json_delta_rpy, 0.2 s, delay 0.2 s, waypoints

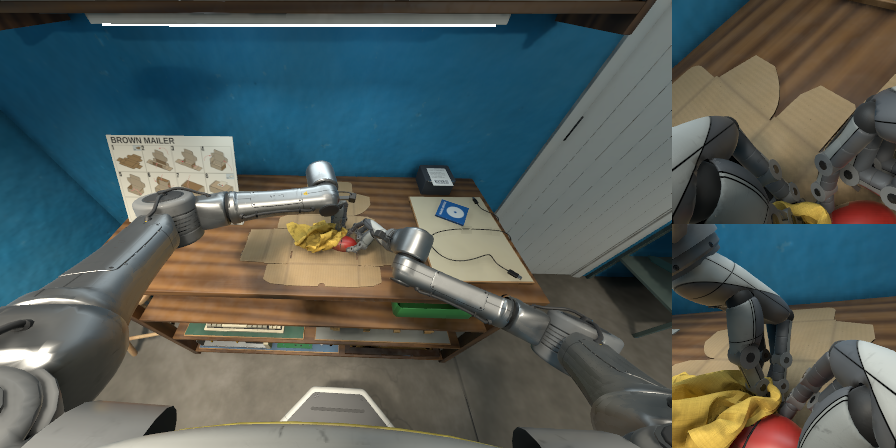R 590 -19 849, -1 71 -70, 100 2 0, 27, tips 14 22 133, 16 82 136, 7 47 71, -11 45 63. L 638 15 848, -36 -1 -93, -90 28 34, 0, tips 18 -46 134, 27 -56 136, 8 -53 136, -11 -48 130. Base. Head 3 47. Camera 135 2 1430, 67 3 -74, 5 -100 0

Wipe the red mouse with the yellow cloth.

{"right": {"position": {"x": -0.5, "y": 0.7, "z": -6.7}, "rotation": {"roll": -0.3, "pitch": -0.1, "yaw": -0.5}, "grip": 0.11, "thumb": {"thumb_x": 0.1, "thumb_y": 7.4, "thumb_z": -1.0}, "index": {"index_x": 1.0, "index_y": -15.7, "index_z": -2.9}, "middle": {"middle_x": 0.0, "middle_y": 0.0, "middle_z": -0.4}, "ring": {"ring_x": 0.0, "ring_y": -0.2, "ring_z": 0.7}}, "left": {"position": {"x": -1.6, "y": 2.2, "z": 1.6}, "rotation": {"roll": -0.1, "pitch": 0.1, "yaw": 0.0}, "thumb": {"thumb_x": 4.5, "thumb_y": -36.0, "thumb_z": -19.5}, "index": {"index_x": -8.3, "index_y": 25.1, "index_z": -12.0}, "middle": {"middle_x": -2.6, "middle_y": 12.9, "middle_z": -6.5}, "ring": {"ring_x": 0.0, "ring_y": 1.3, "ring_z": -0.1}}, "base": {"forward": 0.2, "left": -0.1, "turn_left": -0.1}}
